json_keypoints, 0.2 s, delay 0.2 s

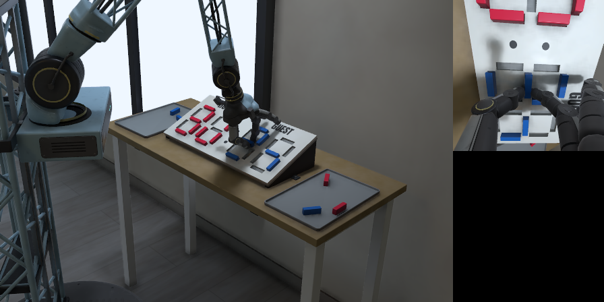R 609 219 86, 32 25 -91, 74 54 41, 10, tips 0 -19 176, 30 111 168, 0 14 178, -30 111 168. Base. Camera 330 -1405 822, 11 90 -43, 99 -12 1
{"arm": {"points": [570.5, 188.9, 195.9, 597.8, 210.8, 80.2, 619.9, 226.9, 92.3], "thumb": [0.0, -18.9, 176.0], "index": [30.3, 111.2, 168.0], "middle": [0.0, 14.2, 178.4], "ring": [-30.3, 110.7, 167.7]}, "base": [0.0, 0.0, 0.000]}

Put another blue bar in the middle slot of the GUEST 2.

{"arm": {"points": [570.8, 188.2, 195.6, 598.2, 210.2, 79.9, 620.2, 226.2, 92.0], "thumb": [0.0, -19.8, 176.0], "index": [30.3, 112.3, 168.0], "middle": [0.0, 15.5, 178.4], "ring": [-30.3, 110.3, 167.9]}}
